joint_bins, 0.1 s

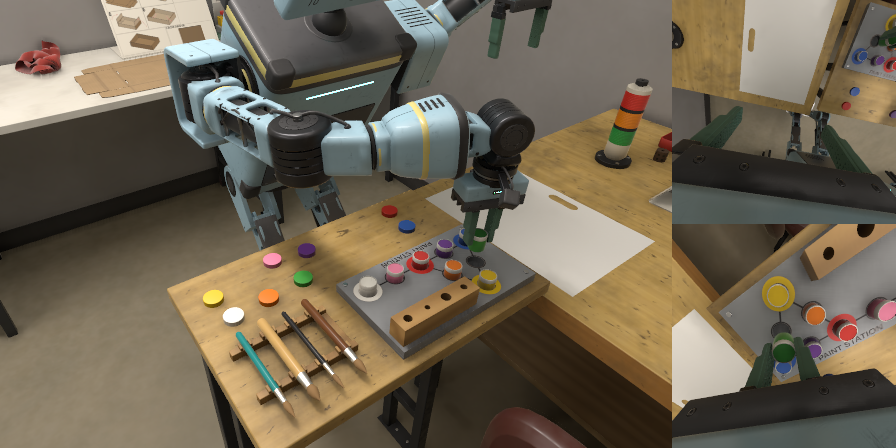R joints 124 2 -86 66 -89 96 -96, 563 30 77, -1 -1 -100, -34 -94 1, 28. L joints 9 126 60 111 134 -103 52, 367 285 316, 0 0 -100, 0 -100 0, 110. Torso joints 357. Base. Camera 990 -564 610, -67 45 -59, 56 83 0

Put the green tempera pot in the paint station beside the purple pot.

128 128 128 128 128 128 128 1 128 128 128 128 128 128 128 255 128 128 128 128
